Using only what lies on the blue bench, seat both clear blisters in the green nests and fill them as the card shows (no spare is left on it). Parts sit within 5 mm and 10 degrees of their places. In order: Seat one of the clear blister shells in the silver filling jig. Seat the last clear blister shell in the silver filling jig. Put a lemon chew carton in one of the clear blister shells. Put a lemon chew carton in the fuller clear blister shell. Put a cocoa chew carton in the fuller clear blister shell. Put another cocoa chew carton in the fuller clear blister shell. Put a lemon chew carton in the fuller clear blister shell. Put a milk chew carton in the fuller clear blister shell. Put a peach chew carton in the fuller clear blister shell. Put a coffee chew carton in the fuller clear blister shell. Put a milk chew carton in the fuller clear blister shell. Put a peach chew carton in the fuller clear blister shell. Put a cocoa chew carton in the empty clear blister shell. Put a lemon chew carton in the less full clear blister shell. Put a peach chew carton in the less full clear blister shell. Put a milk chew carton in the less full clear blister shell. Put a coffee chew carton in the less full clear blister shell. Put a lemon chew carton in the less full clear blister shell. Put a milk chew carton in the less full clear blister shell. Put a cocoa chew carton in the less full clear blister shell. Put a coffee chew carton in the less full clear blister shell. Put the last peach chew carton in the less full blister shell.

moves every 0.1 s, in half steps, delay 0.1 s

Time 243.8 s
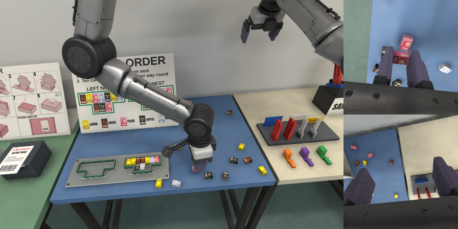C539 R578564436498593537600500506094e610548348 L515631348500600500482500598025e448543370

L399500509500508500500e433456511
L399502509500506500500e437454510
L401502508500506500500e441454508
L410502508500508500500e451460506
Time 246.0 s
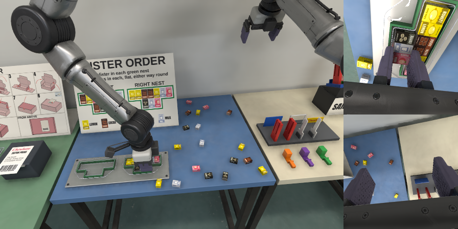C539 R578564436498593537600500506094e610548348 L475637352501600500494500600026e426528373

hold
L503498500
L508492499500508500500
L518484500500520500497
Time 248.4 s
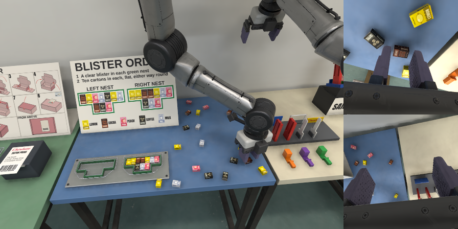C539 R579564436498593537600500506094e610548348 L561636357500600499596501529032e496552390

L500500500
hold
hold
L500504497
L500510494
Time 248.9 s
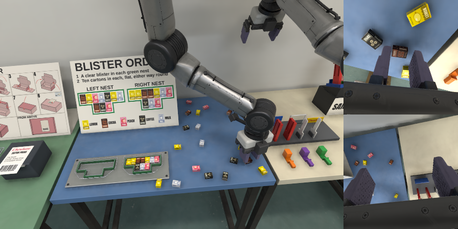C539 R578564436498593537600500506094e610548348 L561636357500600500596500529032e496552389

L500516494
L498518499
L500516500
L500512500
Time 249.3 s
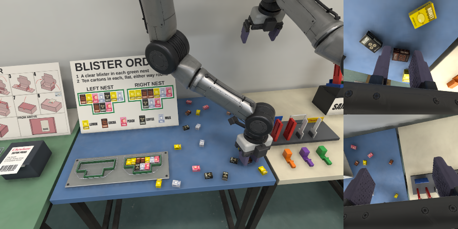C539 R579564436498593537600500506094e610548348 L561639356500600500596500529032e497552387

hold
L500502500
hold
L500500500500498500489
hold
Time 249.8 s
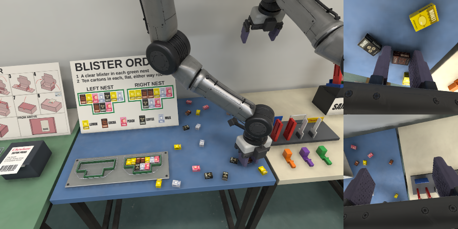C539 R578564436498593537600500506094e610548348 L561641356500600500596500529032e498552387

L500500500
hold
hold
hold
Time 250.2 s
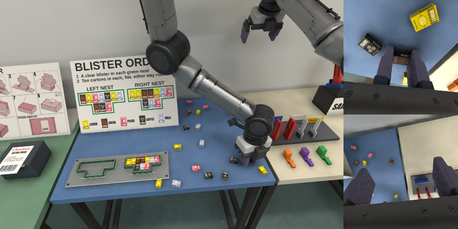C539 R578564436498593537600500506094e610548348 L561641356500600500596500530025e498552386

L500492500500500500495
L500476500500496500500
L489466501500490500500
L469466500500484500500
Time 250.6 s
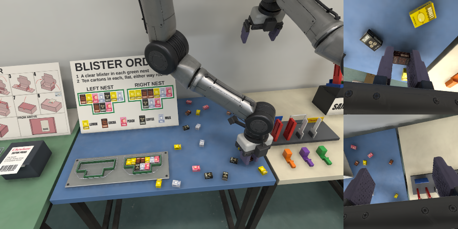C539 R579564436498593537600500506094e610548348 L561637356500600500595500531025e497552387

L443470499500480500500
L419478500500476500500
L402488501500474500500
L392496501500472500500
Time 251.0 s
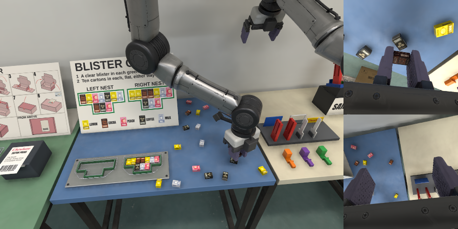C539 R579564436498593537600500506094e610548348 L551632356500600499590500543025e483552388

L391500499500472500500e399480496
L389500498500474500500e402474496
L388500500500474500500e403468491
L388500500500474500500e405464485
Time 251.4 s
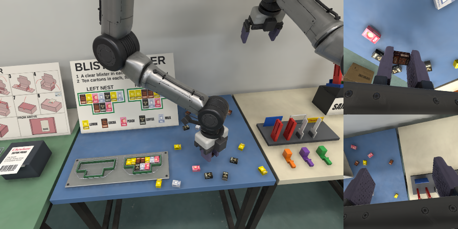C539 R579564436498593537600500506094e610548348 L525631356500600499578500562025e461548387

L391502499500474500500e410460482
L392500498500474500500e415458480
L391500499500474500500e417454480
L391500499500474500500e423450480
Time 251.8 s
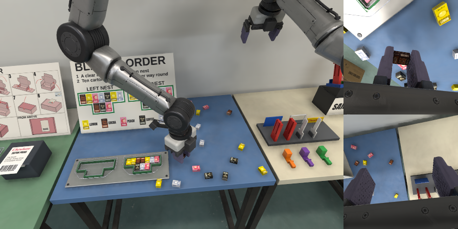C539 R579564436498593537600500506094e610548348 L501631355500600499564500576025e442539384

L391500499500474500500e429448479
L389500498502474501500e434446479
L389500501502474501500e440446478
L389500501500474500500e444446479
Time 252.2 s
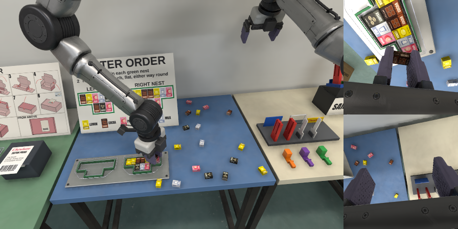C539 R578564436498593537600500506094e610548348 L478631355500600500548500587025e426528379

L391500499500474500500e450446479
L391500499500474500500e457448480
L389500498500472500500e463450479
L391500499500472500500
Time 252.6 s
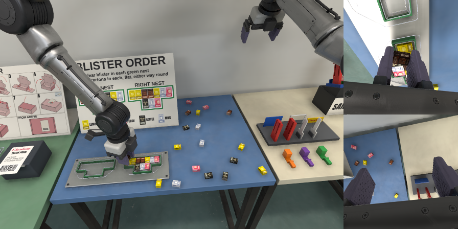C539 R578564436498593537600500506094e610548348 L457631355500600500533500594025e416517375

L389500498500474500500
L391500499500474500500
L398500500500474500500
L409504499500474500500
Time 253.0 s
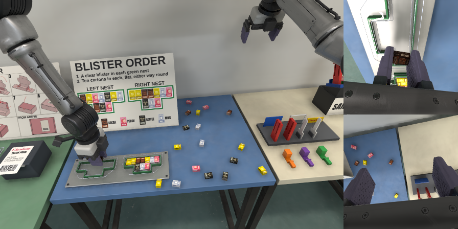C539 R578564436498593537600500506094e610548348 L431631355500600500511500599025e410508370

L430508499500476500500
L452512498500480500500
L474512499500488500500
L490508499
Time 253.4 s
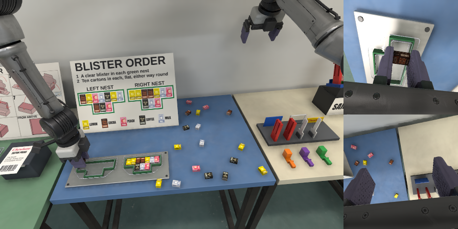C539 R578564436498593537600500506094e610548348 L418633355501600500496500600025e409506364

hold
hold
hold
L502506504
L502512507
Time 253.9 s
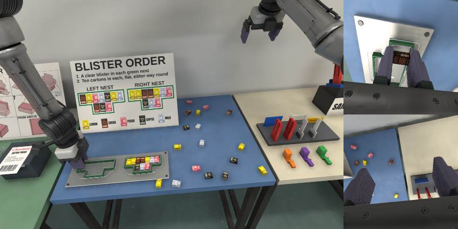C539 R578564436498593537600500506094e610548348 L417634354501600500494500600025e409507363

L503514505500498500500
L500510500
L498508499
L498508499500500500510
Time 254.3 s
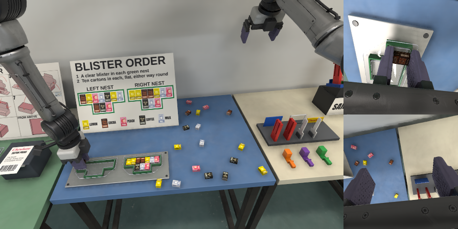C539 R578564436498593537600500506094e610548348 L417636355501600500493500600025e410508364

hold
hold
hold
hold
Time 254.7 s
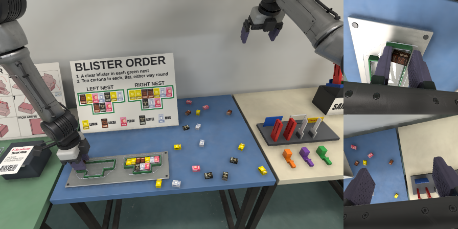C539 R578564436498593537600500506094e610548348 L417636355501600500493500600033e411509363

L498500499
L499498502500502500500
L504492501500510500500
L513484503500518500500
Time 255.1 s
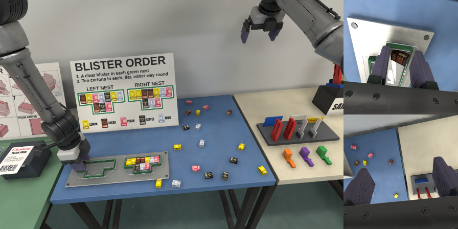C539 R578564436498593537600500506094e610548348 L417636355501600500495500600035e411509363

L530480507500528500500
L548482512500534500500
L565488516500538500500
L575496516500538500500e508516549
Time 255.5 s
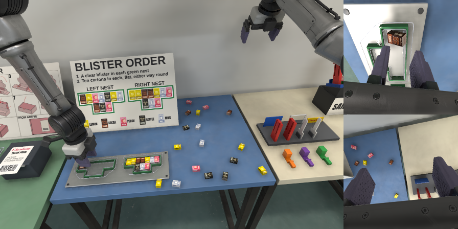C539 R578564436498593538600500506094e610548348 L425633357501600500516500599035e409507368

L580500517500538500500
L580502520500538500500
L580500517499538502500
L583500520500538500500
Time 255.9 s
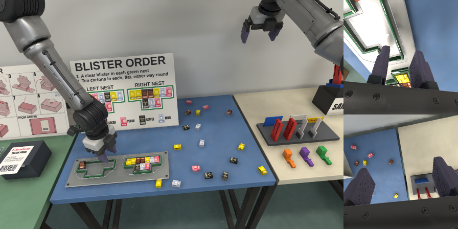C539 R578564436498593537600500506094e610548348 L441632361500600500543500590035e411511378

L583500520500538500500
L580502520500538500500e528530529
L581502519500538500500e531532526
L581500519500536500500e532532524
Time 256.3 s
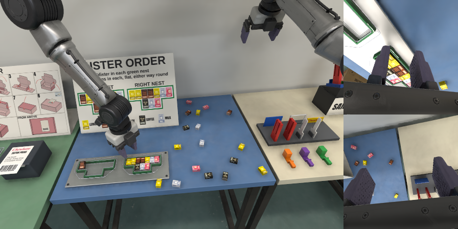C539 R578564436498593538600500506094e610548348 L459632365500600500567500575035e417517385

L581500519500536500500e533532523
L581500519500538500500e539532525
L581500519500538500500e540532521
L580500520500538500500e542532522
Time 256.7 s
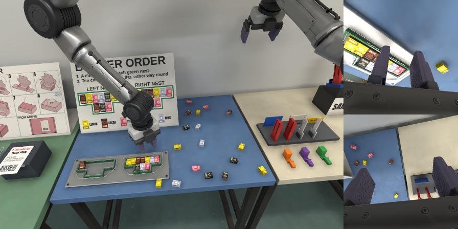C539 R578564436498593537600500506094e610548348 L476632369500600500585500553035e425524391

L581500519500538500500
L580502520500538500500e549532528
L571508518500538500500e548530517
L558514512500536500500
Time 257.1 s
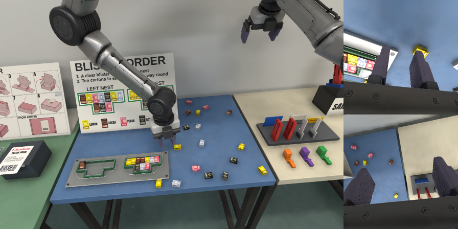C539 R579564436498593537600500506094e610548348 L493633374500600500596500528035e434531396

L543516508500530500500
L528514508500524500500
L512508505
L503504503500504500500
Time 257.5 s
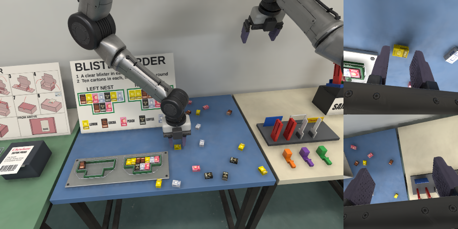C539 R579564436498593537600500506094e610548348 L501636375500600500600500507035e443536400

hold
hold
L498484499500496500509
L496470499500490500500
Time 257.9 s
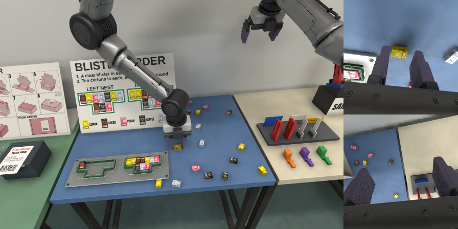C539 R579564436498593537600500506094e610548348 L501636376500600500600500507035e444536401

L483476496500480500500
L468490491500472500500
L449498486500466500500
L432500484500462500500
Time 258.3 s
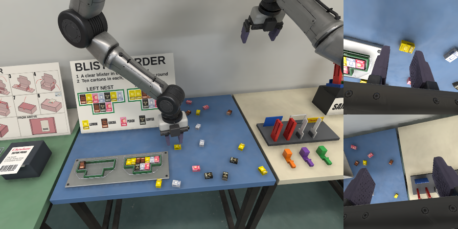C539 R579564436498593537600500506094e610548348 L496632374500600500597500523035e438534398

L419500481500460500500
L415500480500460500500
L416500479500460500500
L416500479500460500500
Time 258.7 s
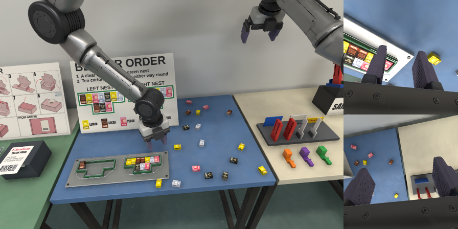C539 R578564436498593537600500506094e610548348 L480632370500600499587500550044e427527389

L415500480500460500500
L415500480500460500500
L415500480500460500500
L416500479501462498500e469464469
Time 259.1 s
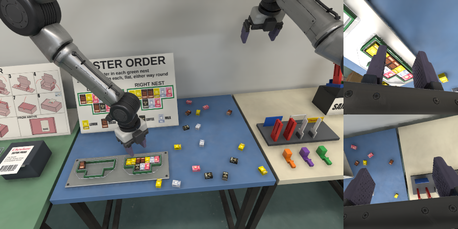C539 R578564436498593537600500506094e610548348 L464632367500600499571501571044e418519380

L415500480500462500500
L415500480500460500500
L415498480500460500500
L414498477500460500500
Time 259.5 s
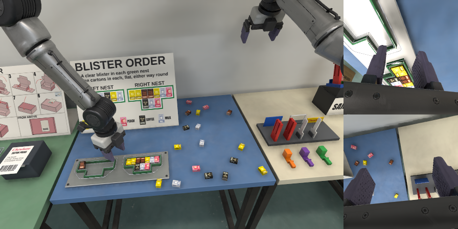C539 R579564436498593537600500506094e610548348 L443632362501600500544500590044e412512373

L415500480500460500500
L417500480500460500500
L426500482500462500500
L438500484500462500500
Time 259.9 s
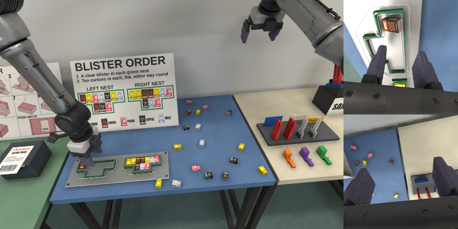C539 R578564436498593537600500506094e610548348 L426632357501600500516500599044e409506366

L457506490500468500500
L471512494500474500500
L487518497
L496518499502496501500
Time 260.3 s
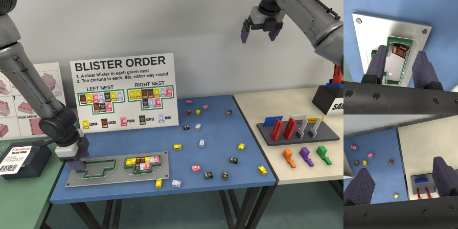C539 R578564436498593537600500506094e610548348 L417633355501600500494500600044e409505360

L501518498
L501514498
L501508496
L501502490
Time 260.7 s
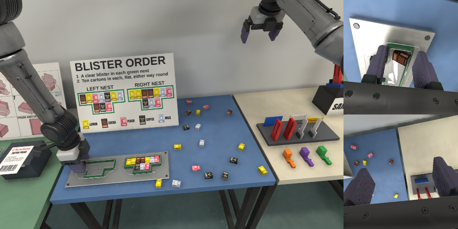C539 R579564436498593537600500506094e610548348 L417637355501600500493500600044e411509359

L499498489
L501498490
L500500494
hold
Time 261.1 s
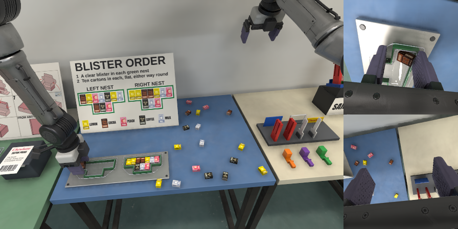C539 R578564436498593537600500506094e610548348 L417636353500600500494500600044e411509357

L500500497
hold
L502494501
L500488503
L499484504
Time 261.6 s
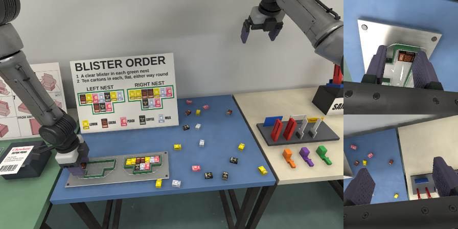C539 R579564436498593537600500506094e610548348 L417636352501600500494500600044e411508357

L499482504
L501484508
L498488512
L499494510
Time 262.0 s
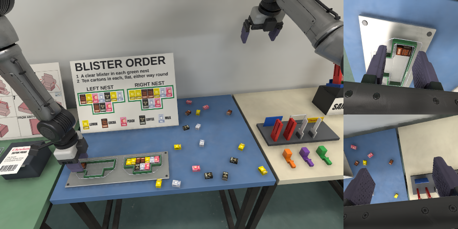C539 R579564436498593537600500506094e610548348 L417633353500600500494500600044e409505358

hold
hold
hold
L507500501500508500491
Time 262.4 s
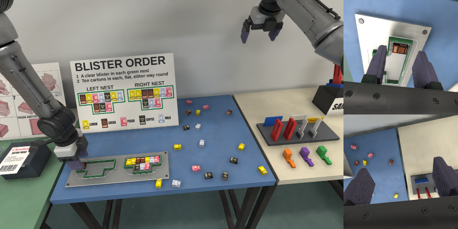C539 R578564436498593537600500506094e610548348 L417632355500600500494500600044e408504359

L516500503500518500500
L530500507500528500500
L545500512500536500500
L562502516500538500500e503514539
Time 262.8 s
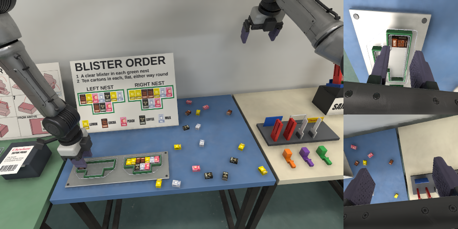C539 R578564436498593537600500506094e610548348 L421632356500600500509500600035e408505361

L575502519500538500500
L581502519500538500500
L581500516499538502500
L580500517500538500500
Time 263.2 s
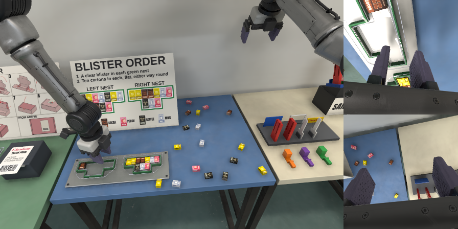C539 R579564436498593538600500506094e610548348 L437632359500600500537500593035e410508369

L581500521500538500500
L581502519500538500500
L581502519500538500500
L581502519498536499500
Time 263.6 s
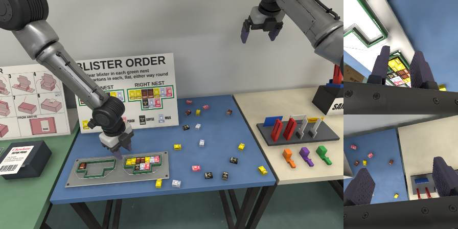C539 R578564436498593537600500506094e610548348 L454632364500600500561500579035e414515375

L580500520498536499500
L578500519500538500500e538536542
L581500519500538500500e542538546
L583502520500538500500
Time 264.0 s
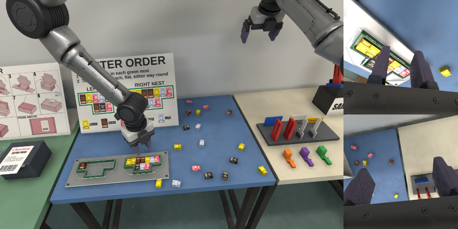C539 R578564436498593537600500506094e610548348 L471632368500600500581500559035e420522383

L581500519500538500500
L580500517500538500500
L578502519500538500500
L571508518500538500500
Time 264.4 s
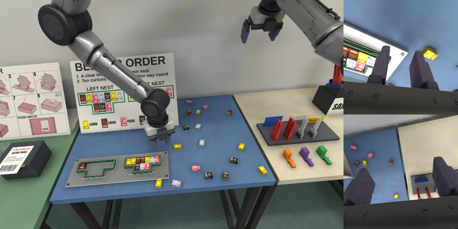C539 R578564436498593537600500506094e610548348 L488632372500600499594500534035e430530392

L559514513500536500500
L542516509500530500500
L526516506500524500500e526516501
L513510503e511508491
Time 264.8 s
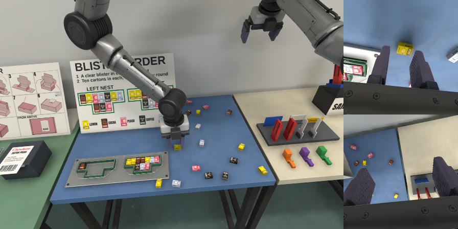C539 R579564436498593537600500506094e610548348 L499635374500600500599500512035e441536399

L503502500500504500500e502504494
hold
L500500503
L500502500
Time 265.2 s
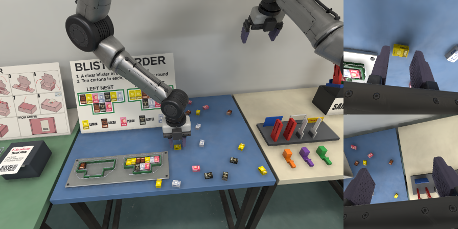C539 R579564436498593537600500506094e610548348 L501636375500600500600500506035e443537398

L500512500500502500500
L500522500500506500500
L501522498
L501516498
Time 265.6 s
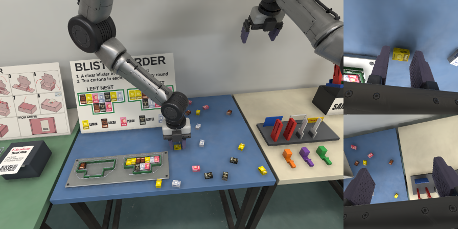C539 R578564436498593537600500506094e610548348 L501639375500600500600500504035e444538398

L500510500
hold
L500500500
L500498500500500500486
hold
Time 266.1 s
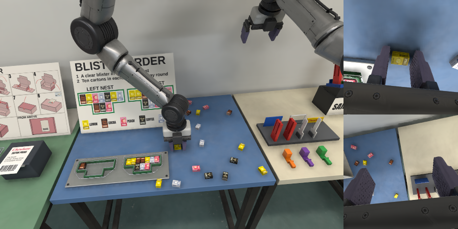C539 R579564436498593537600500506094e610548348 L501641375500600500600500504035e445539397

L500500500
hold
hold
hold
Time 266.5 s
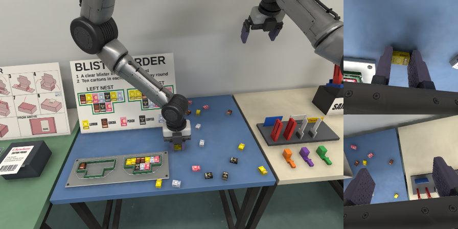C539 R578564436498593537600500506094e610548348 L501641375500600500600500504028e445538398

L500498500
L500484500500496500495
L497470500500492500500
L486464498500482500500
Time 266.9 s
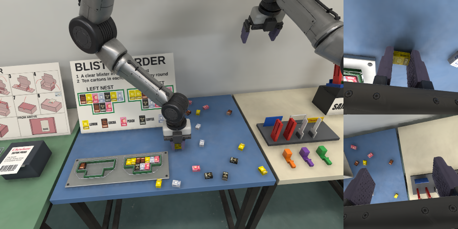C539 R579564436498593537600500506094e610548348 L501638375500600500600500506025e445538397

L471466494500474500500
L453474487500468500500
L442482485500464500500
L433490483500462500500
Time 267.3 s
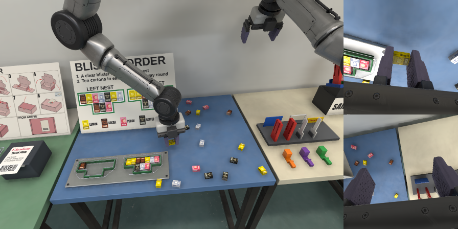C539 R579564436498593537600500506094e610548348 L494632373500600500597500525025e436533394

L430498483500462500500
L427500481500464500500
L427500481500464500500
L426500482500464500500
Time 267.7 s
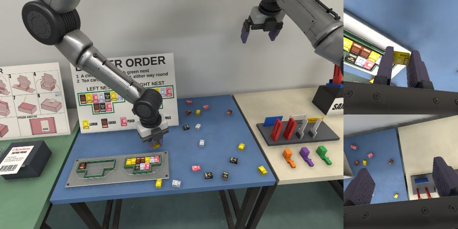C539 R579564436498593537600500506094e610548348 L479631369500600500586500551025e425527385

L428500483500464500500
L429500482500464500500
L429500482500462500500
L429500482500462500500
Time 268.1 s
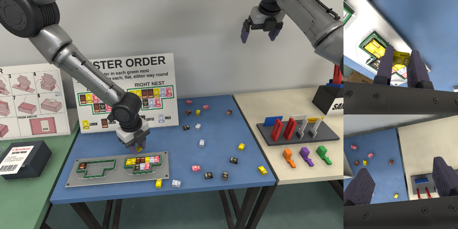C539 R578564436498593537600500506094e610548348 L463631365500600499569500572025e418519378

L426500482500464500500
L426500482500464500500
L427500481500464500500
L429500482500464500500
